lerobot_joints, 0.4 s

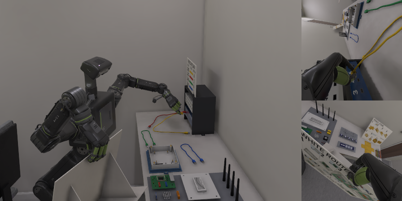R joints 159 77 -114 66 90 -115 -13, 320 -590 375, -27 1 -96, 96 0 -27, 0, tips 15 36 124, 20 49 125, 4 49 123, -12 46 121, -28 48 109. L joints 59 103 -76 83 -21 53 43, 400 572 118, 66 13 -74, -28 96 -8, 2, tips 15 -36 124, 16 -59 125, 7 -45 62, -10 -43 55, -22 -42 51. Torso joints 347. Base. Camera 789 -1472 905, -27 91 -32, 96 28 -2
{"right_j1.pos": 158.6, "right_j2.pos": 77.0, "right_j3.pos": -113.8, "right_j4.pos": 65.8, "right_j5.pos": 89.8, "right_j6.pos": -114.8, "right_j7.pos": -13.1, "right_grip.pos": 0, "right_thumb_x.pos": 15.0, "right_thumb_y.pos": 36.4, "right_thumb_z.pos": 123.7, "right_index_x.pos": 20.4, "right_index_y.pos": 49.2, "right_index_z.pos": 124.9, "right_middle_x.pos": 4.0, "right_middle_y.pos": 48.8, "right_middle_z.pos": 123.4, "right_ring_x.pos": -12.3, "right_ring_y.pos": 46.4, "right_ring_z.pos": 121.5, "right_little_x.pos": -27.7, "right_little_y.pos": 47.9, "right_little_z.pos": 108.6, "left_j1.pos": 59.2, "left_j2.pos": 103.4, "left_j3.pos": -76.1, "left_j4.pos": 82.9, "left_j5.pos": -21.1, "left_j6.pos": 53.0, "left_j7.pos": 43.4, "left_grip.pos": 2, "left_thumb_x.pos": 14.6, "left_thumb_y.pos": -35.6, "left_thumb_z.pos": 123.6, "left_index_x.pos": 15.7, "left_index_y.pos": -59.2, "left_index_z.pos": 125.1, "left_middle_x.pos": 6.8, "left_middle_y.pos": -45.0, "left_middle_z.pos": 62.4, "left_ring_x.pos": -9.9, "left_ring_y.pos": -43.5, "left_ring_z.pos": 55.5, "left_little_x.pos": -21.9, "left_little_y.pos": -41.9, "left_little_z.pos": 50.8, "t1.pos": 347.4, "forward.pos": 0.0, "left.pos": 0.0, "turn_left.pos": 0.0}

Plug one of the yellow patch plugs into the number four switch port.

{"right_j1.pos": 158.6, "right_j2.pos": 76.9, "right_j3.pos": -113.8, "right_j4.pos": 65.6, "right_j5.pos": 89.9, "right_j6.pos": -114.9, "right_j7.pos": -13.2, "right_grip.pos": 0, "right_thumb_x.pos": 13.9, "right_thumb_y.pos": 60.3, "right_thumb_z.pos": 113.6, "right_index_x.pos": 19.3, "right_index_y.pos": 32.9, "right_index_z.pos": 116.8, "right_middle_x.pos": 4.4, "right_middle_y.pos": 46.3, "right_middle_z.pos": 122.2, "right_ring_x.pos": -11.2, "right_ring_y.pos": 42.2, "right_ring_z.pos": 119.4, "right_little_x.pos": -28.1, "right_little_y.pos": 48.0, "right_little_z.pos": 108.7, "left_j1.pos": 59.1, "left_j2.pos": 102.3, "left_j3.pos": -77.1, "left_j4.pos": 81.9, "left_j5.pos": -20.0, "left_j6.pos": 51.9, "left_j7.pos": 42.6, "left_grip.pos": 1, "left_thumb_x.pos": 16.6, "left_thumb_y.pos": -49.7, "left_thumb_z.pos": 119.7, "left_index_x.pos": 17.8, "left_index_y.pos": -46.2, "left_index_z.pos": 120.3, "left_middle_x.pos": 6.8, "left_middle_y.pos": -45.0, "left_middle_z.pos": 62.8, "left_ring_x.pos": -10.0, "left_ring_y.pos": -43.2, "left_ring_z.pos": 55.4, "left_little_x.pos": -21.4, "left_little_y.pos": -41.8, "left_little_z.pos": 51.0, "t1.pos": 347.4, "forward.pos": 0.0, "left.pos": 0.0, "turn_left.pos": 0.0}
